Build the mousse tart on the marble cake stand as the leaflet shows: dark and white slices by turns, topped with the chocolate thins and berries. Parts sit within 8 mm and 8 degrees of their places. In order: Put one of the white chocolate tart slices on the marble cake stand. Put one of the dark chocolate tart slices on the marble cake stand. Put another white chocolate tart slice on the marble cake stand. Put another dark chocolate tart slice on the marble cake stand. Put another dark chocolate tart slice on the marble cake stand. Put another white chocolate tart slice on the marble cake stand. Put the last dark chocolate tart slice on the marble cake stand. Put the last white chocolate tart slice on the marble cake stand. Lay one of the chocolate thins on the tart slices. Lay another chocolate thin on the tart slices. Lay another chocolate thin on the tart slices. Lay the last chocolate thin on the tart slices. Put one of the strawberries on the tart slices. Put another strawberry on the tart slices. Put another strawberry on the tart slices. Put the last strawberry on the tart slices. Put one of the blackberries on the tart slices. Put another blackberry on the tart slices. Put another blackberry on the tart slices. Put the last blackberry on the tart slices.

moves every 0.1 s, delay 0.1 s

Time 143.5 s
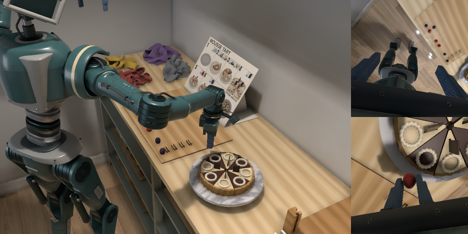C535 R529706500500600500476500403025e480632447 L413606595499600500590501456110e340565591

R506503481
R503504492
hold
hold
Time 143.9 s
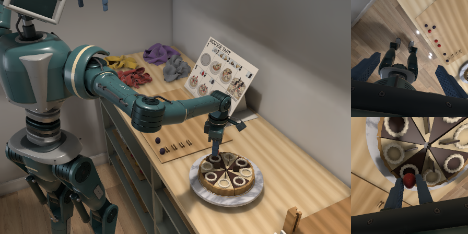C535 R532706491500600500476500403025e477632444 L413606595499600500590501456110e340565591

hold
R500505500
R501509500
R501512500
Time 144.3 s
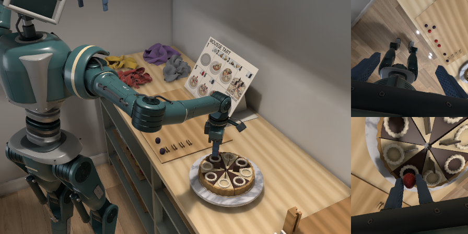C535 R532708491500600500476500403025e477632444 L413606595499600500590501456110e340565591

R500512500
R500509500
R500506500500500500511
hold
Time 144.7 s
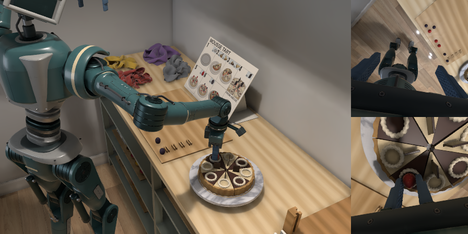C535 R532712491500600500476500403025e478632445 L413606595499600500590501456110e340565591

hold
hold
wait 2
R500492500
R498483502e494501495
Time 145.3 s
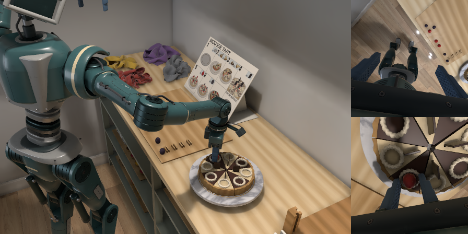C535 R532712491500600500477500403036e478632446 L413606595499600500590501456110e340565591

R491478508
R483478515500501500500
R474483525500502500500
R467489532500503500500e500500500
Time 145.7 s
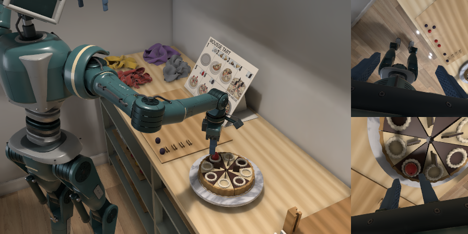C535 R529704494500600500476500403036e476632444 L413606595499600500590501456110e340565592

R463495535500503500500e504501503
R462498536500503500500e508500507
R461501536500503500500e513499511
R461503537500503501500e514501514
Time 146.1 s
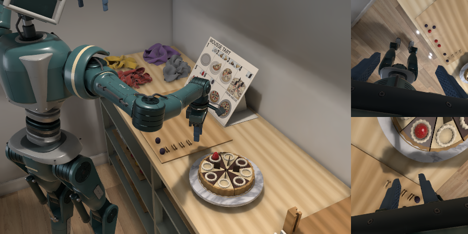C535 R514701509501600500472500404036e477632445 L413605595499600500590501456110e340565591

R462504536500503501500e518502518
R462504537500503500500e521502523
R461505537500503500500
R462506536
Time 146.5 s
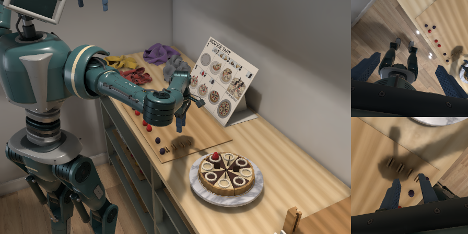C535 R498702524500600499468500405036e485632452 L413606595499600500590501456110e340565591

R461508536501503500500
R461509537501503500500
R462511536500503500500
R463513536500503500500
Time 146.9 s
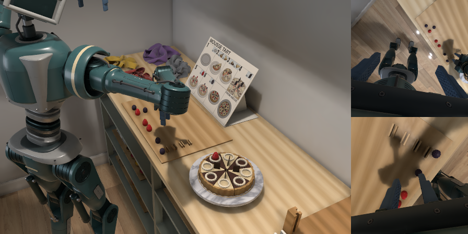C535 R482705540501600500464500407036e496633468 L413606595499600500590501456110e340565591

R465517532501503500500e516506555
R470520528501502501500e510506552
R481520518
R491518509
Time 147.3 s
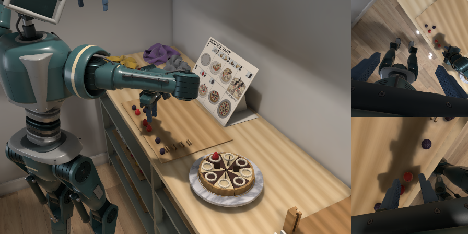C535 R468712553500600499461500408036e504635492 L413606595499600500590501456110e340565591

R497511502501501500500
hold
R500500500500500500500
hold
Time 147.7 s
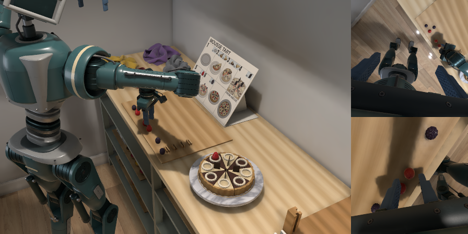C535 R466717556500600500460500408036e505637497 L413606595499600500590501456110e340565591

hold
R499504501
R499510501
R499516501
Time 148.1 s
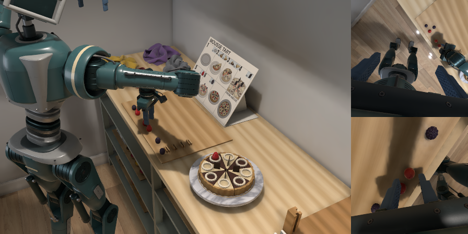C535 R466717556500600500460500408036e505637497 L413606595499600500590501456110e340565591

R499518501
R499517501
R499515500
R500510500
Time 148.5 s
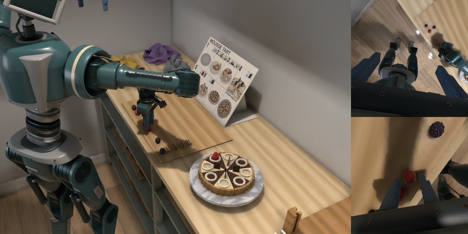C535 R465724556500600499460499408036e505640500 L413606595499600500590501456110e340565591

R500506500
hold
R500501500
R500500500500500500497
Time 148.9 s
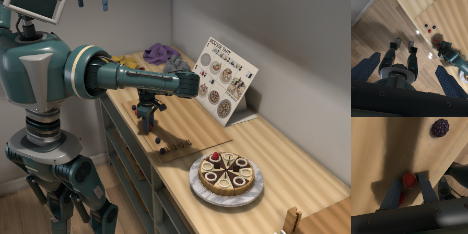C535 R465727556500600500460500408036e505641501 L413606595499600500590501456110e340565591

hold
R500500500500500500497
hold
R500500500500500500497
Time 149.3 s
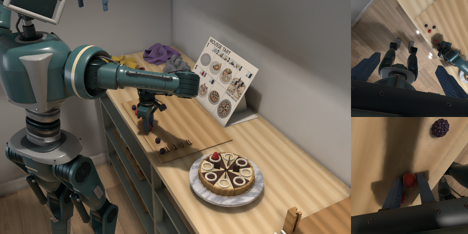C535 R465727556500600500460500408030e505641501 L413606595499600500590501456110e340565591

hold
R500500500500500500497
hold
hold
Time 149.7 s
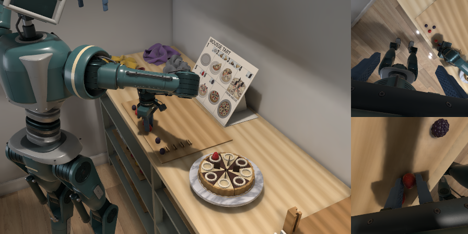C535 R465727556500600500460500408025e505641501 L413606595499600500590501456110e340565591

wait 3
R501491499
R503482496
R510475486
R518473475
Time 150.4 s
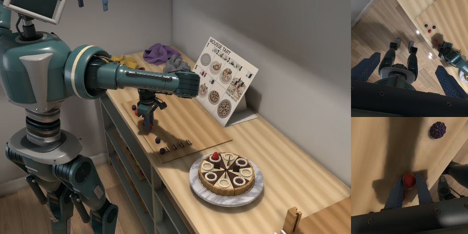C535 R466724556500600500460500408025e505640499 L413606595499600500590501456110e340565591

R525475465
R529480460
R530484457
R530486457
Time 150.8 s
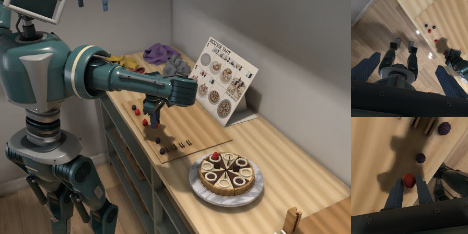C535 R475714543500600500460500408025e500634476 L413606595499600500590501456110e340565591

R531488456e467493444
R531490455e463495450
R531491456e463496459
R531491456499500500500e464495464
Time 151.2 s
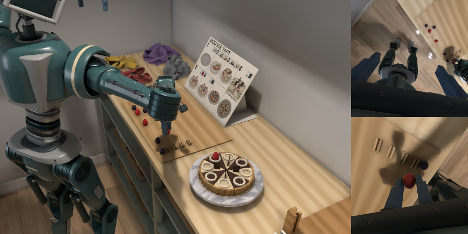C535 R487709524500600501460500408025e485631453 L413605595499600500590501456110e340565592

R531491455
R531492456
R531493456e473494481
R531494457e477498485
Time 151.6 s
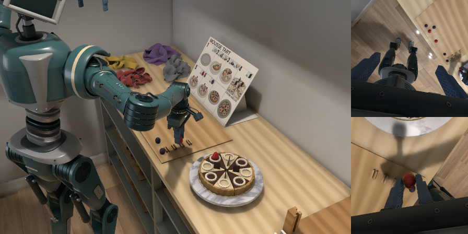C535 R500705505500600500460500408025e471628440 L413606595499600500590501456110e340565592

R531494457500500500500e481500489
R531494456
R531495456
R531497456
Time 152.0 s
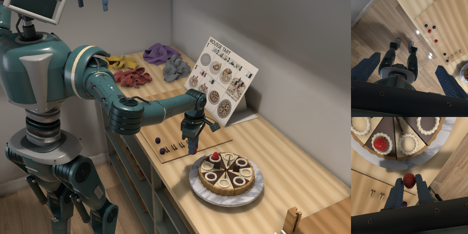C535 R512703487500600500460500408025e462627435 L413606595499600500590501456110e340565591

R528501459e497503498
R524504466e501506500
R516509478
R508512489
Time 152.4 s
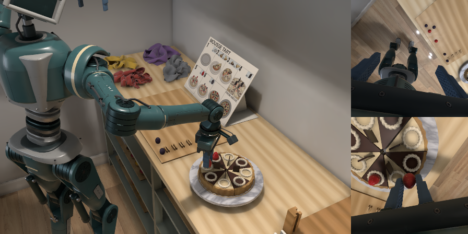C535 R524703470500600500460500408025e461628434 L413605595499600500590501456110e339565591

R502509497
hold
R500500500
hold
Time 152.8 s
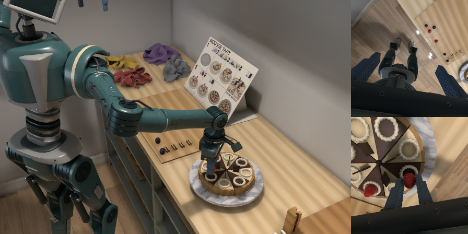C535 R526706467500600500460500408025e462629435 L413606595499600500590501456110e340565592

R500501500
R500505501
R499509501
R500511501
R500512500
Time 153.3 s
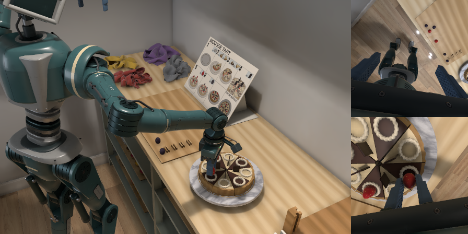C535 R526708467500600500460500408025e462629435 L413606595499600500590501456110e340565592

R500509500
R500506500500500500511
hold
R500501500
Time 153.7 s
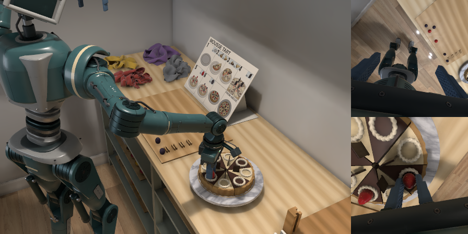C535 R526712467500600500460500408028e463630436 L413606595499600500590501456110e340565591

hold
hold
hold
R499491500
R498482503e494497497
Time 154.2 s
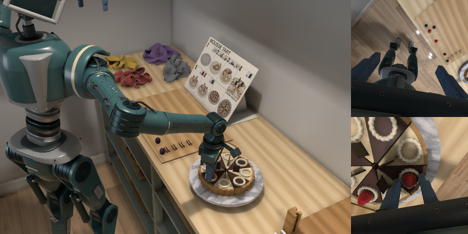C535 R526712467500600500460500408036e464630436 L413606595499600500590501456110e340565592

R492475511e494496497
R486474521500500500503e495494498
R479479532e497492499
R473487541e500496500
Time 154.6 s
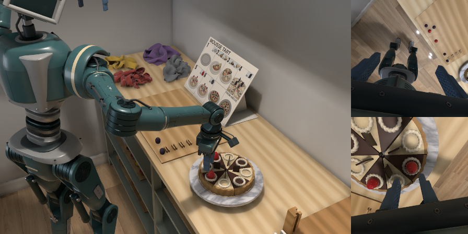C535 R523703472500600500460500408037e461628435 L413605595499600500590501456110e340565591

R470492545e504498502
R469495547e510500505
R469498546e514500507
R470499546e520500512
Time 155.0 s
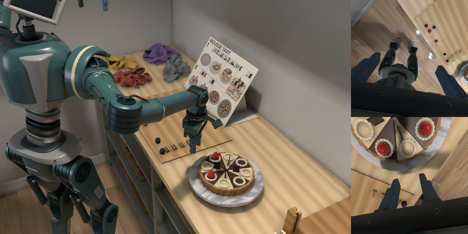C535 R511699490500600499460500408039e463627435 L413606595499600500590501456110e340565591

R469501546e523504514
R469502546
R469503546
R470503546
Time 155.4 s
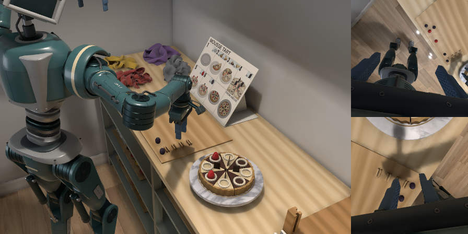C535 R498698510500600500460500408039e473627441 L413606595499600500590501456110e340565592

R469504547
R469505547
R469506546
R468507546
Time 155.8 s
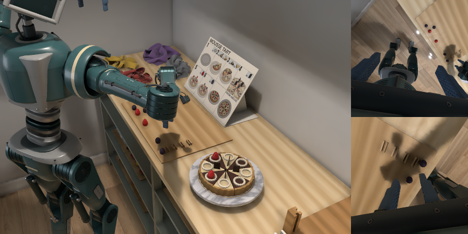C535 R486700529500600499460499408039e488629456 L413606595499600500590501456110e340565591

R468508547
R469509547
R469511545501500500500e518509565
R470514544
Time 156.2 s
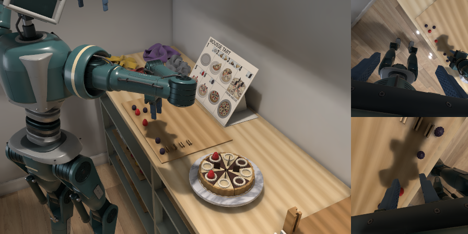C535 R473703548500600499460499408039e502634481 L413606595499600500590501456110e340565591

R473519540
R477524533
R486525520
R494521509
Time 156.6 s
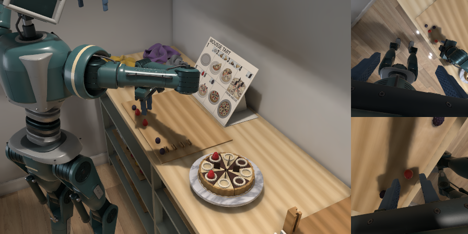C535 R462711565500600499460499408039e505639506 L413606595499600500590501456110e340565591

R498513502
hold
hold
hold
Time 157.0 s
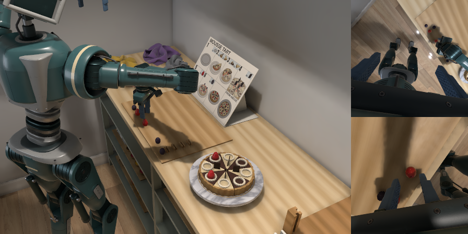C535 R461717568500600500460500408039e505641510 L413606595499600500590501456110e340565591

R500505499
R499510499500499500500
R498515498
R498518499
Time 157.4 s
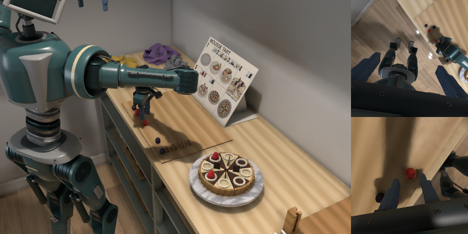C535 R461719567500600500461500408039e504642510 L413606595499600500590501456110e340565592

R499517500
R500515499
R500511500
R500506500
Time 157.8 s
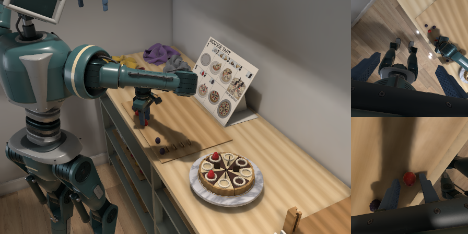C535 R460726567500600500461500408039e504645512 L413606595499600500590501456110e340565592

R500502500
hold
hold
R500500500500500500497
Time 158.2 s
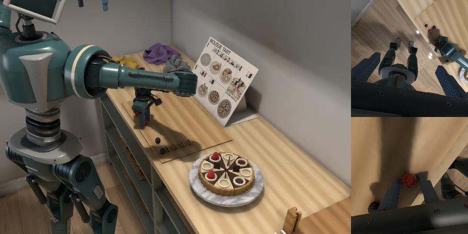C535 R460727567500600500461500408039e504646512 L413606595499600500590501456110e340565592

R500500500500500500496
hold
R500500500500500500497
hold
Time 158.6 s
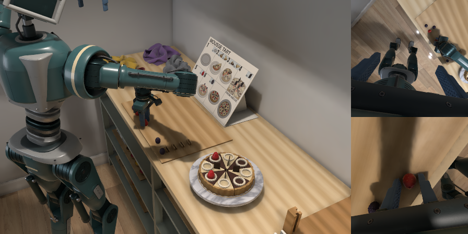C535 R460727567500600500461500408032e504646512 L413606595499600500590501456110e340565592

R500500500500500500497
hold
R500500500500500500497
hold
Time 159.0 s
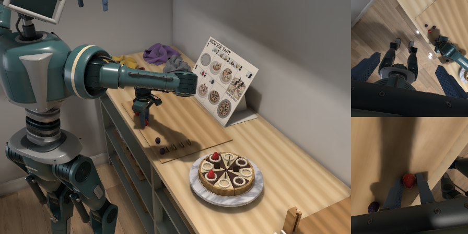C535 R460727567500600500461500408026e504646512 L413606595499600500590501456110e340565592

R500500500500500500497
hold
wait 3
R501491499
R504481497
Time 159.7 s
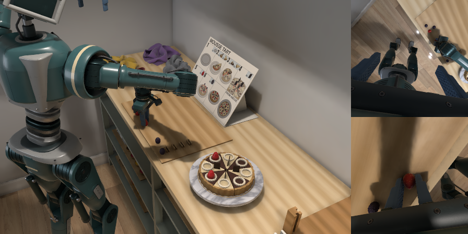C535 R460727567500600500461500408024e504646512 L413606595499600500590501456110e340565592

R515474489
R526472479
R535474471
R540479467
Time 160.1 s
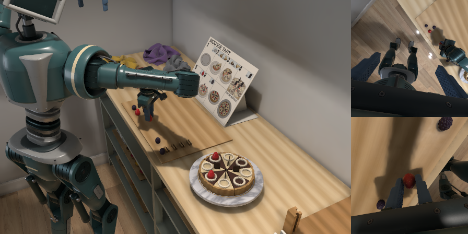C535 R468716561500600500461500408024e505641502 L413606595499600500590501456110e340565592

R542484465
R543487465
R543489465
R544489464
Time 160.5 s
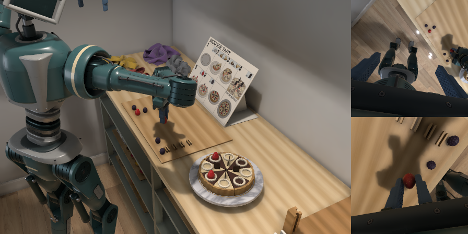C535 R485710546500600500461500408024e501634478 L413606595499600500590501456110e339565592

R543490464e481493460
R544491464e481497465
R543492464
R543493464
